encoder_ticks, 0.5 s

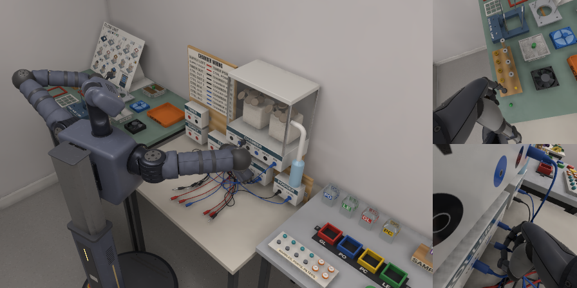R joints 91 53 -123 96 -124 75 -13, 549 -399 833, 38 9 -92, -20 -97 -17, 1, tips 18 35 106, 19 57 109, 7 45 62, -10 44 55, -22 42 50. L joints -12 115 14 126 -81 75 -42, 414 340 1057, 17 -49 -85, 0 -87 50, 72, tips 15 12 123, 16 -106 124, 6 -44 74, -10 -40 66, -21 -39 60. Torso joints 701. Base. Camera -743 -964 2133, 69 40 -61, 51 -86 1
3081,2653,647,3145,635,2900,1898,1,18,35,106,19,57,109,7,45,62,-10,44,55,-22,42,50,1914,3356,2206,3483,1132,2904,1564,72,15,12,123,16,-106,124,6,-44,74,-10,-40,66,-21,-39,60,701,0,0,2048

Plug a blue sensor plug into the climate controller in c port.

3074,2641,653,3120,633,2895,1909,0,20,53,96,22,40,98,7,45,62,-10,44,56,-22,42,50,1907,3360,2210,3480,1134,2901,1564,72,15,12,123,16,-106,124,6,-44,74,-10,-40,66,-22,-39,60,701,0,0,2048
